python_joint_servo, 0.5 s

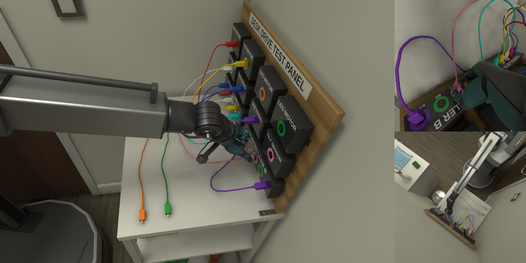R joints -16 76 259 19 -40 -132, 869 257 91, 83 -13 -54, -25 79 -56, 0, tips 21 37 119, 16 72 123, 7 33 70, -8 29 64, -18 31 57. Torso joints 710. Base. Camera 758 -191 644, -7 69 -72, 99 13 2
arm.servo_j([-0.287, 1.327, 0.259, 0.338, -0.695, -2.298])
arm.gripper.move(0.000)
arm.move_thumb(0.021, 0.037, 0.119)
arm.move_index(0.016, 0.072, 0.123)
arm.move_middle(0.007, 0.033, 0.070)
arm.move_ring(-0.008, 0.029, 0.064)
arm.move_little(-0.018, 0.031, 0.057)
torso.move(0.710)
base.move(0.000, 0.000, 0.000)

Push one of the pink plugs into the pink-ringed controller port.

arm.servo_j([-0.284, 1.324, 0.236, 0.339, -0.694, -2.300])
arm.gripper.move(0.004)
arm.move_thumb(0.018, 0.031, 0.121)
arm.move_index(0.016, 0.068, 0.123)
arm.move_middle(0.007, 0.035, 0.075)
arm.move_ring(-0.008, 0.029, 0.070)
arm.move_little(-0.017, 0.030, 0.060)
